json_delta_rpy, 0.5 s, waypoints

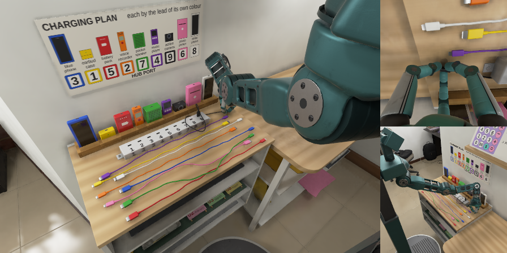R 546 -288 16, -3 0 -100, 57 82 -2, 10, tips 0 -14 152, 10 6 151, -12 7 152. Base. Camera 10 283 592, 61 -42 -67, -55 -83 1

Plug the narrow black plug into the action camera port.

{"arm": {"position": {"x": 9.7, "y": -3.9, "z": 3.1}, "rotation": {"roll": -2.4, "pitch": -13.8, "yaw": 9.5}, "grip": 0.00, "thumb": {"thumb_x": 0.0, "thumb_y": 3.6, "thumb_z": -1.4}, "index": {"index_x": -2.7, "index_y": -1.9, "index_z": -1.8}, "middle": {"middle_x": 6.0, "middle_y": -4.0, "middle_z": -3.1}}}
